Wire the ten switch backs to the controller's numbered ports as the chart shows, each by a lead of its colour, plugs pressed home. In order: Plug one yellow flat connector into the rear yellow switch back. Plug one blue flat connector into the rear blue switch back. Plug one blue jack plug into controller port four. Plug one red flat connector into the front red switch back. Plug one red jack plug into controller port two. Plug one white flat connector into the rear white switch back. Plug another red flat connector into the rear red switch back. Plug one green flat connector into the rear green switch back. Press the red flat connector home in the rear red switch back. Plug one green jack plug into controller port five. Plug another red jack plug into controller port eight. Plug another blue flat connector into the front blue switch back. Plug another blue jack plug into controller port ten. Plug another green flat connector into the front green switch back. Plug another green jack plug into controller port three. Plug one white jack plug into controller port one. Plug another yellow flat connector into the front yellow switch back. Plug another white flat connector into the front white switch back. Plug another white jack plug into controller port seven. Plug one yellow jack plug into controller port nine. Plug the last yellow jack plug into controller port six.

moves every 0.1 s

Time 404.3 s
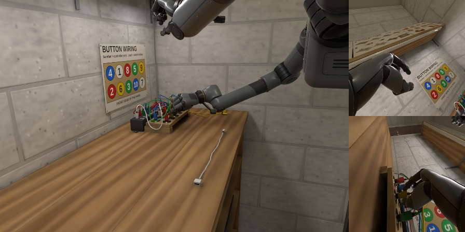C516 R496575531420558514452452426008t513530623i525564625m506545563r486543556e628531536 L490484452455557568532582452011t517473623i525434625m506457574r487460566e541464323

hold
Rt502498500i500501500m500499504r500499504
Rm500498507r500499505
Rt503498501m500498507r500499505
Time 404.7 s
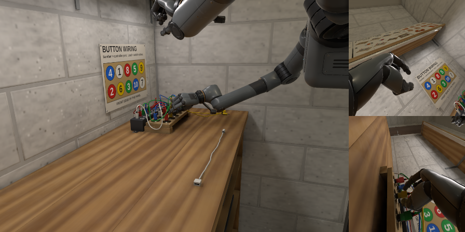C516 R496575531420558514452452426011t514528623i525567625m506544567r487542559e628531536 L490484452455557568532582452011t517473623i525434625m506457574r487460566e541464323

Rm500500506r500499506
R502498499m500501505r500499505
R504496499r500499504
R508493499
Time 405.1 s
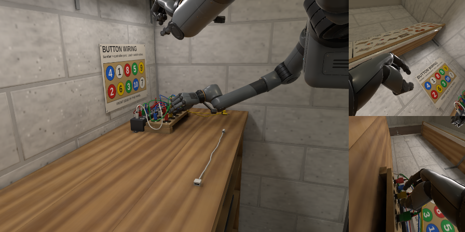C516 R497574531420558514452452426012t516526624i525567625m506544573r487540565e629531536 L490484452455557568532582452011t517473623i525434625m506457574r487460566e541464323

R511490498m500500501r500500501
R513483497500499500500
R515476497
R514469496500500500500
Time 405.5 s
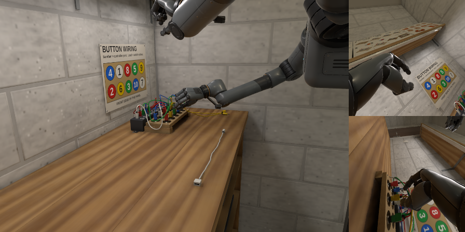C516 R501568530420558514452452426012t516526624i525567625m506544575r487540567e636527539 L490484452455557568532582452011t517473623i525434625m506457574r487460566e541464323

R513464493
R510459489499502498500
R508459483498504495500
R505466474497507491500
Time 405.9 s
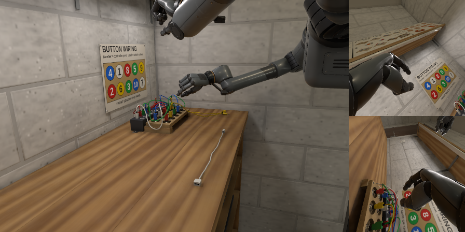C516 R507550525423561516448453428012t516526624i525567625m506544575r487540567e642517544 L490484453455557568531582452011t517473623i525434625m506457574r487460566e541464323

R503477465496510487500
R502490456493513483500
R502501452490516481500
R503507451488517480500
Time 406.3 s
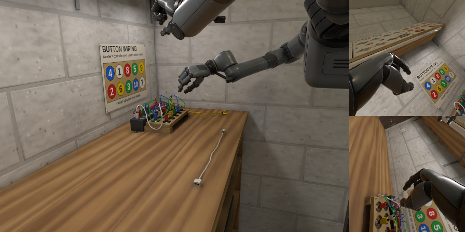C516 R509546508443579522426462445012t516526624i525567625m506544575r487540567e634509548 L490484452455557568532582452011t517473623i525434625m506457574r487460566e541464323

R504509449486517480500
R504511449484518482500
R504514449483518484500
R504516449481518485500
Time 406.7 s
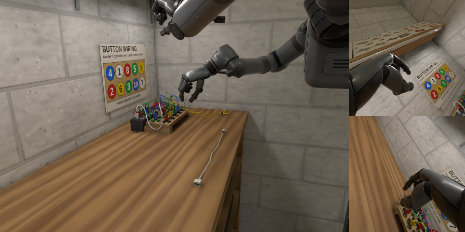C516 R511551485472595512406476475012t516526624i525567625m506544575r487540567e617520542 L490484452455557568532582452011t517473623i525434625m506457574r487460566e541464323

R505518448480518487500e471531471
R505519447479518489500
R505520447478517490500
R506522448477517492500
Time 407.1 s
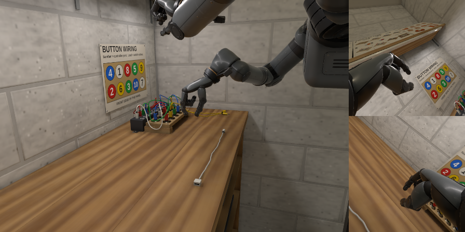C516 R514559462490598486401491506012t516526624i525567625m506544575r487540567e607534528 L490484452455557568532582452011t517473623i525434625m506457574r487460566e541464323

R506522448477517494500
R507522448477517495500
R507522448477517497500e512528459
R507522449478516499500e516524460
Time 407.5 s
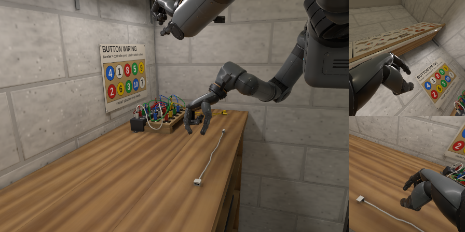C516 R517568437490589455406506532012t516526624i525567625m506544575r487540567e610548510 L490484452455557568532582452011t517473623i525434625m506457574r487460566e541464323

R507522450480515500500e519521459
R507522453484512501500
R507520458489508501500
R506517465494504501500
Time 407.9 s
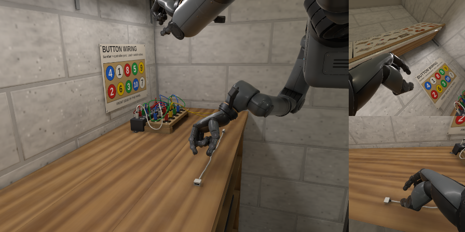C516 R519576419481577438412515545012t516526624i525567625m506544575r487540567e617555494 L490484452455557568532582452011t517473623i525434625m506457574r487460566e541464323

R504513473497501501500
R502509483
R501506490
hold
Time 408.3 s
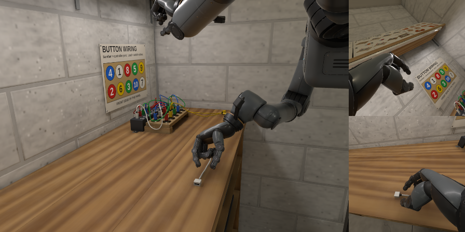C516 R520581408479574436413516546012t516526624i525567625m506544575r487540567e617556487 L490484452455557568532582452011t517473623i525434625m506457574r487460566e541464323

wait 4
R500500501
hold
hold
R500500500
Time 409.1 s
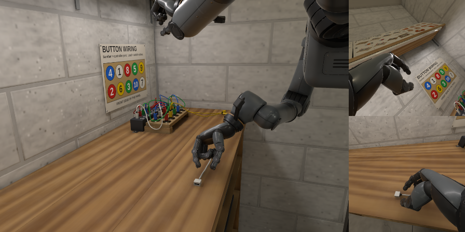C516 R520581408479574436413516546012t516526624i525567625m506544575r487540567e617556487 L490484452455557568532582452011t517473623i525434625m506457574r487460566e541464323

R498502498
R496504495500501499500
R492507492
R489510489500501500500
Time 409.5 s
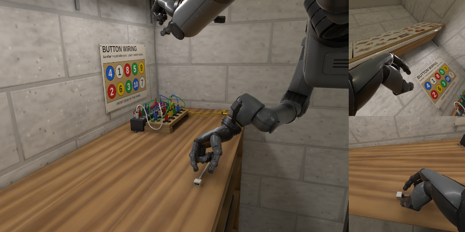C516 R519583406480574436413517547012t516526624i525567625m506544575r487540567e616556485 L490484452455557568532582452011t517473623i525434625m506457574r487460566e541464323

R489511489500501500500
R492511491500501500500e491499493
R496510496
R499509499
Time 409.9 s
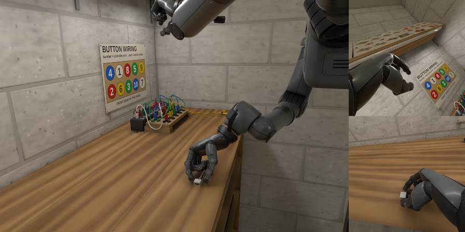C516 R515588402479574436414517548012t516526624i525567625m506544575r487540567e612556482 L490484452455557568532582452011t517473623i525434625m506457574r487460566e541464323

R500507500
R500505500
hold
hold
Rt500503500i500499501
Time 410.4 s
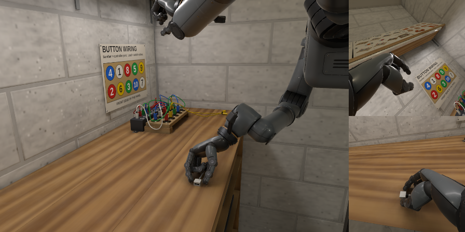C516 R515589402478574436414516548012t516526624i525566624m506544575r487540567e613556481 L491484452455557568531582452011t517473623i525434625m506457574r487460566e541464323

Rt501505500i500497501
Rt500505500i499496500
Rt500505500i499494500
Rt500505500i500493500
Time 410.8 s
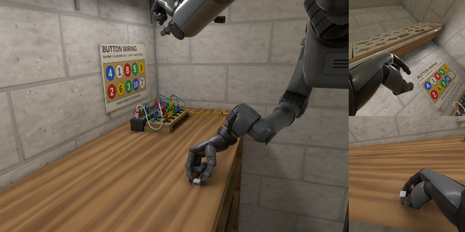C516 R514589402478574436414516548007t517531624i525564625m506544575r487540567e613556481 L490484453455557568531582452011t517473623i525434625m506457574r487460566e541464323

Rt500501500i500498500
Rt500509497i499491496m500500499r500500499
Rt502517494i499484493m500500497r500500497
Rt502523491i498479490
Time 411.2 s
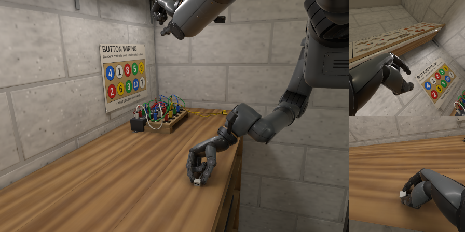C516 R515589402478574436414516548004t517532624i525561625m506544574r487540566e613556481 L490484453455557568531582452011t517473623i525434625m506457574r487460566e541464323

Rt502522492m500500497r500500497
Rm500500497r500500497
Rm500500497r500500497
Rm500500497r500500497
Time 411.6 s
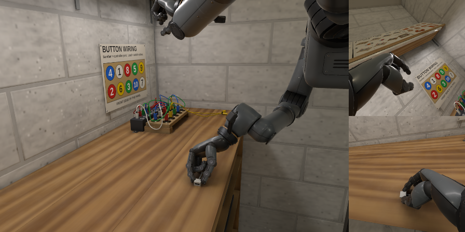C516 R515589402479573436414517548003t516533623i525560624m506544570r487540562e612556481 L491484452455557568531582452011t517473623i525434625m506457574r487460566e541464323

hold
Ri498480492m500500497r500501497
hold
Rm500500497r500501498
hold
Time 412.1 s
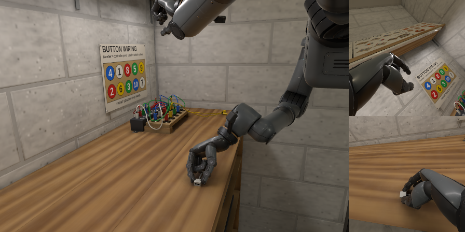C516 R515589402479573436414517548003t516533623i525560625m506544566r487541558e612556481 L491484452455557568531582452011t517473623i525434625m506457574r487460566e541464323

hold
R501501502m500501499r500501499
R501498502
R501489504501500500500
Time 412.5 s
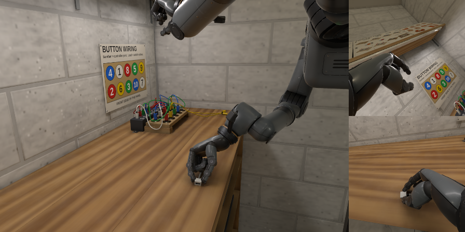C516 R515588402479574436414517548002t514534623i525560625m506545564r486542556e613556482 L490484452455557568532582452011t517473623i525434625m506457574r487460566e541464323

R501479506502499500500t504518494i498482493m500500499r500501500
R501468512503498501500t504512497i499488496e495497511
R501461519504497502500t504509498i499490497e494497517
R502456528506496502500t504510497i499489496e494496522
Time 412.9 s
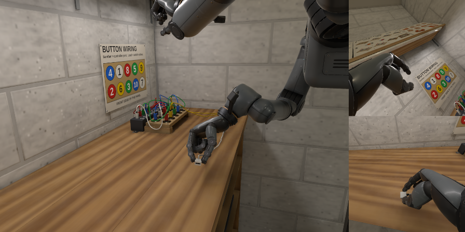C516 R515574409479577439412513546003t514533623i525560625m506545563r486543557e611555486 L490484452455557568532582453011t517473623i525434625m506457574r487460566e541464323

R502455535508494502500t504513496i499487495e491493529 L500500501
R502459541509492502500t504515495i499484494e488488538
R503466546511490501500t504518494i498483493e489486541
R503477551514488499500t505520493i499481492e492483542
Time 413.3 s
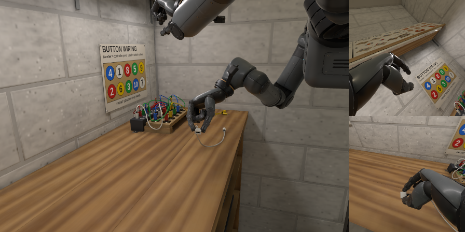C516 R517558428484585449407504536002t513534623i525560625m506545563r486543557e608551501 L490484453455557568532582452011t517473623i525434625m506457574r487460566e541464323

R503486555517485498500t505521493i498479491e495479545
R504493557518483498500e500476546
R504498559519483498500t506521493e505474546
R504500561520483499500t507518494i499482492e510471544
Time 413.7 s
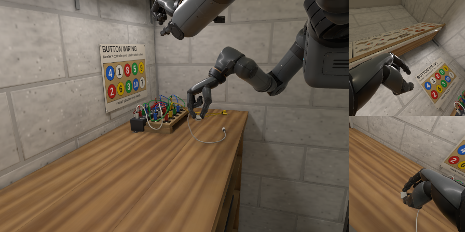C516 R518556454495596472401499513001t512535623i525560625m506545563r486543557e608541521 L490484453455557568532582452011t517473623i525434625m506457574r487460566e541464323

R504499560520483501500t507515495i499484493e515470541
R505500559519483503500t506509498i499490497e521469538
R506501559519483504500i499489496
R506501559519483505500t505513496i499487495
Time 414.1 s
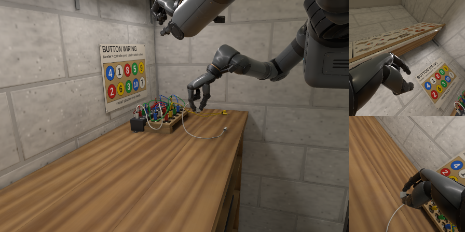C516 R521557481494600500401494486003t514533623i525560625m506545563r486543557e617528537 L490484453455557568532582452011t517473623i525434625m506457574r487460566e541464323

R506501559518483506500t504516495i499484494
R506501560518483507500t504518494i498483493
R507502560517483509500t505520493i499481492
R507502560516482511500t505522492i498479491
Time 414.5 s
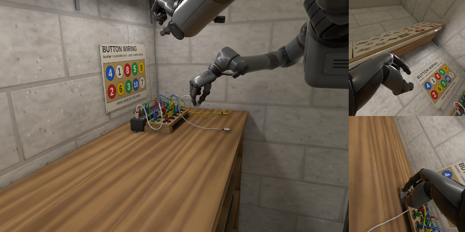C516 R523558508479595522409489459002t513534623i525560625m506545563r486543557e633513547 L490484453455557568532582452011t517473623i525434625m506457574r487460566e541464323

R508502561516482512500t506521492e537458510
R508503561515483513500
R507504561513483513500
R507504560512482514500
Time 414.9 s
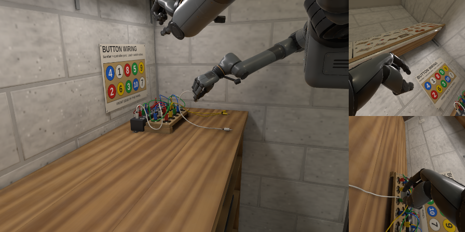C516 R526558535454583532426484434001t512535622i525560625m506545563r486543557e647496550 L490484453455557568531582452011t517473623i525434625m506457574r487460566e541464323

R505504559511483516500
R502506556509485515500
R497510551507487513500t507518494i498481492e487497503
R490514541504490509500t507512497i499487495e481512503
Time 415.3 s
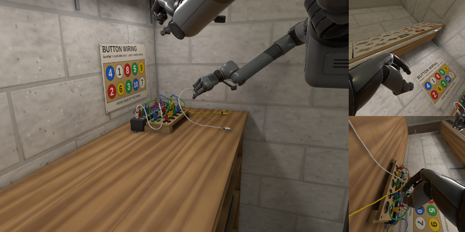C516 R525561558432567529446480418001t512534623i525560625m506545563r486543557e646488551 L490484452454557568531582452011t517473623i525434625m506457574r487460566e541464323

R484519530502494505500t506510498i499489497
R477516521501498503500t506509498i499490497
R475513514t504510497
R477508510t503511497i499489496
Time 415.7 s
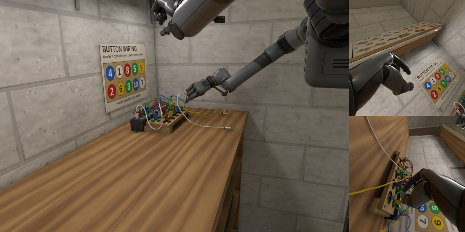C516 R516568567428564527450479416003t515533623i525561625m506545563r486543557e635497551 L490484453455557568532582452011t517473623i525434625m506457574r487460566e541464323

R480504507t503514496i499486495
R486502505t503512497i499489496
R492501503500500500500t503510497i499490496
hold
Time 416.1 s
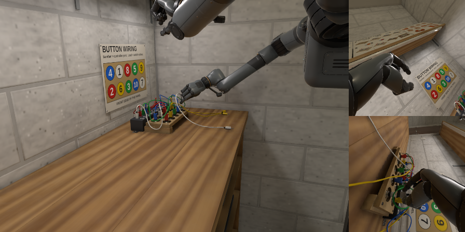C516 R510569569428564527450480416003t514533623i525560625m506545563r486543557e628500551 L490484453455557568532582452011t517473623i525434625m506457574r487460566e541464323

hold
R500499500
hold
R500500500
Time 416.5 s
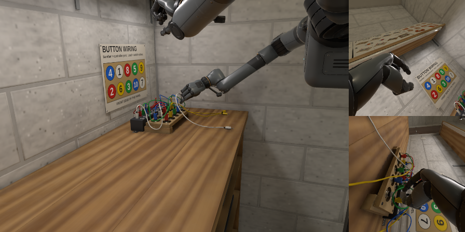C516 R510569569428564527450480416003t514533623i525560625m506545563r486543557e628500551 L490484452455557568532582452011t517473623i525434625m506457574r487460566e541464323

R501503500497502502500
R502506500494504504500
R502507500493504504500
R501506500494503504500
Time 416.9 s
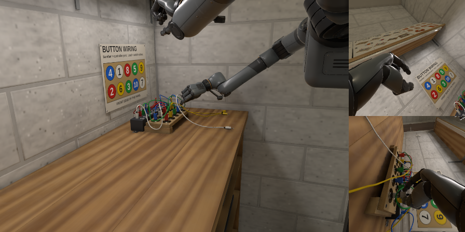C516 R511571569427563526447472420003t514533623i525560625m506545563r486543557e629503550 L490484453455557568532582452011t517473623i525434625m506457574r487460566e541464323

R500505499
R500503500499500502500
R500503500498500502500
R500503501497500502500
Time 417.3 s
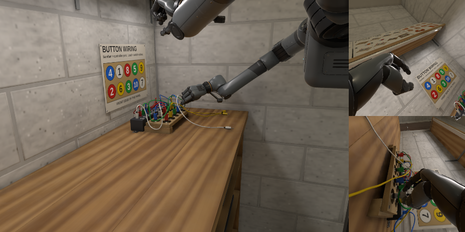C516 R510572569424561524448466422003t514533623i525560625m506545563r486543557e629506549 L490484452455557568532582452011t517473623i525434625m506457574r487460566e541464323

R500503501496500502500
R499503501496500502500
R499503501496500502500t502511497
R499504501497500502500t503513496i499487495
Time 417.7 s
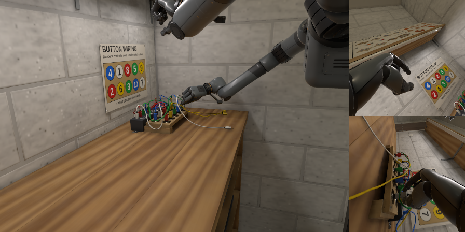C516 R510573569422559521449460424003t513534623i525560625m506545563r486543557e628508549 L491484452455557568531582452011t517473623i525434625m506457574r487460566e541464323

R499504501497500502500t504515495i499485494
R499504501t505517495i499483494
Rt506519494i499481493
Rt506520493i498479491
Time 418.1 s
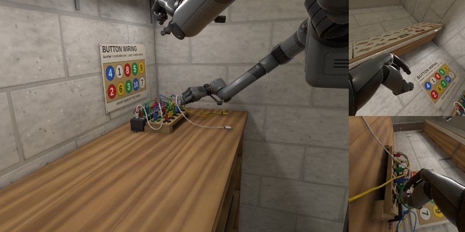C516 R510573569421559519450457425001t512535622i525561625m506545563r486543557e627509548 L491484452455557568531582453011t517473623i525434625m506457574r487460566e541464323

hold
Rt507519493
hold
R499505501499500499500
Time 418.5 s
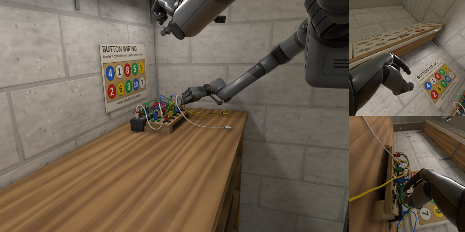C516 R510573569421559519450457425000t511536622i525560625m506545563r486543557e627509548 L491484452455557568531582453011t517473623i525434625m506457574r487460566e541464323

R498506501
R498508501499501499500
R498509501498501499500
R498510502497500499500t510518494
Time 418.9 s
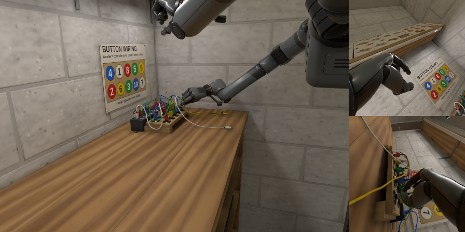C516 R510574569421559518449455426000t510537621i525560625m506545563r486543557e626510548 L491484452454557569531582453011t517473623i525434625m506457574r487460566e541464323

R498510502497500499500t509518494i498478491
R498511501
R497512501499500498500
R497512502497500498500
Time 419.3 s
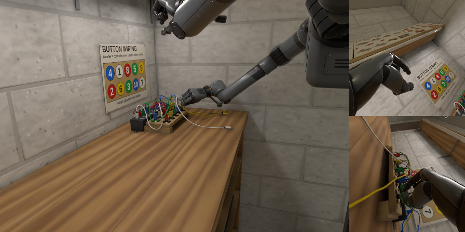C516 R510576569422560516449454427000t509537621i525560625m506545563r486543557e625511547 L491484452454557569531582453011t517473623i525434625m506457574r487460566e541464323

R496508502495500499500
R496507502495500498500
R495507502497500497500
R494507502500500496500
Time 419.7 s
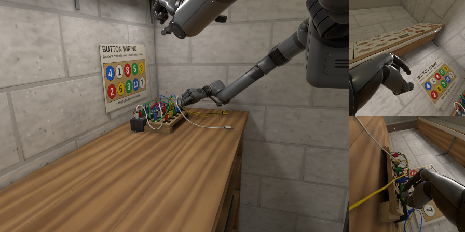C516 R510576569423562513448450430000t509537621i525560625m506545563r486543557e623511547 L491484452454557569531582453011t517473623i525434625m506457574r487460566e541464323

R495507502503500495500
R496507501504500497500
R497507501504500499500
R498505500503500502500
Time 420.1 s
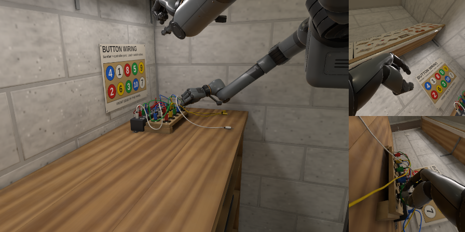C516 R510576569424563516448455428000t509537621i525560625m506545563r486543557e624510548 L491484452454557569531582453011t517473623i525434625m506457574r487460566e541464323

R500502500502500504500
R501499499503500504500
R501497499503500503500
R500497499502500502500
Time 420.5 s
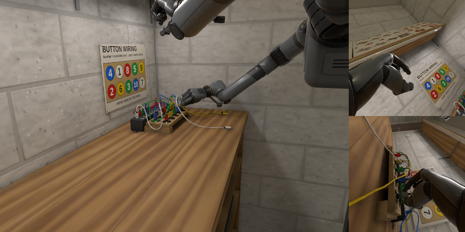C516 R510575569421559518450455426000t510536622i525560625m506545563r486543557e626511548 L490484453455557568532582452011t517473623i525434625m506457574r487460566e541464323

Rt508514496i499484494
Rt508516495i499482493
R501498500t508519494i498480492
Rt508520493i498479491
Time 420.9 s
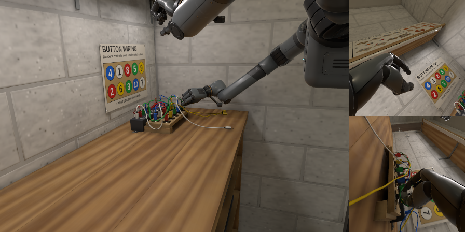C516 R510575569421558518450455426001t511535623i525559625m506545563r486543557e627511548 L490484453455557568532582452011t517473623i525434625m506457574r487460566e541464323

R500498500t507514496i499485494m500500503r500499502
Rt506502499i500498498m500498507r500497506
Rt504493501i500506500m500499507r500499507
Rt505492501i501507500m500500506r500498507
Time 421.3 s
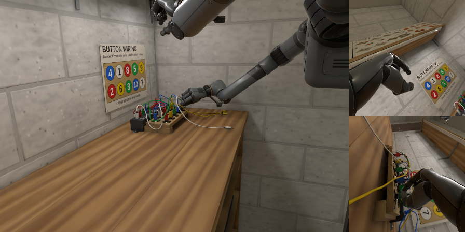C516 R510574569420558518450455426006t514530623i525563625m506543570r487541563e627511548 L490484453455557568532582452011t517473623i525434625m506457574r487460566e541464323

R501501499t505493501i501506500m500501506r500499505
Rt503496500i500503500
Rt501499500
Ri500499500
Rt499501500
R501500500
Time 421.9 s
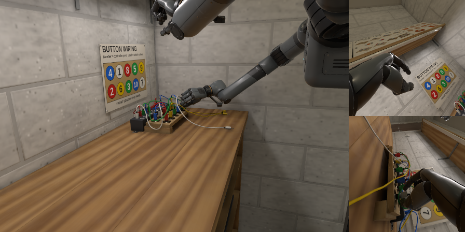C516 R510575569420558518450455426013t518526624i525567625m506544575r487540567e627511548 L490484453455557568532582452011t517473623i525434625m506457574r487460566e541464323

R502499500
R503497499
R506494499
R509491498
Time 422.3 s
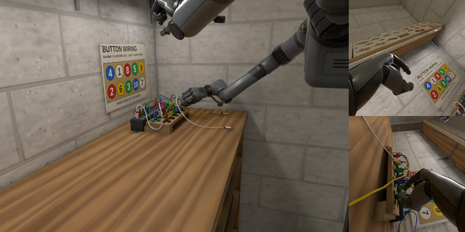C516 R512573569421558518450455426011t517527623i525566625m506544575r487540567e629510548 L490484453455557568532582452011t517473623i525434625m506457574r487460566e541464323

R512487497e514487505
R513483497e517483505
R513478497e519481504
R512474497e519480503
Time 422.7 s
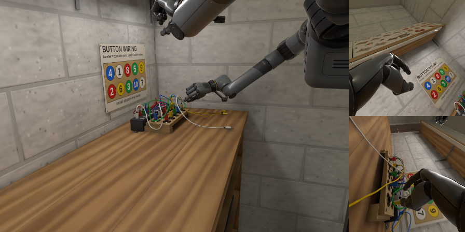C516 R517566567421558518450455426012t517527624i525566625m506544575r487540567e636503550 L490484453455557568532582452011t517473623i525434625m506457574r487460566e541464323

R511474497e517480502
R509475497e513481502
R506482498
R504489499
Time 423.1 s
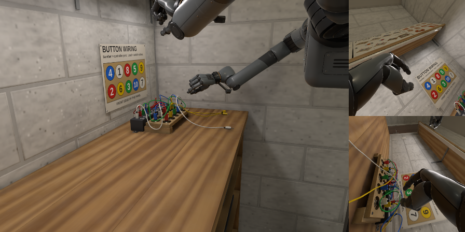C516 R521556566421558518450455426012t517527624i525566625m506544575r487540567e642495551 L490484452455557568531582452011t517473623i525434625m506457574r487460566e541464323

hold
R500498500
hold
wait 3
Rt500498501i500502501
